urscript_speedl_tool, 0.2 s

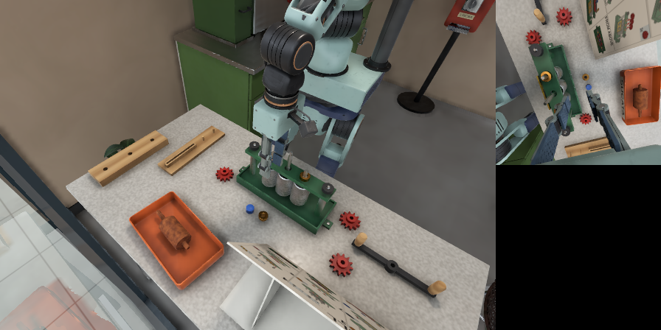R 70 473 429, 0 100 0, -64 0 -77, 40. Base. Camera 671, 2 75 67, 100 -2 0

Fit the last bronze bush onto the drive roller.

speedl(in_tool([0.053, 0.097, 0.201, -0.02, -0.01, 0.00]), a=5)
rq_move(181)
set_base([0.000, 0.000, 0.00])
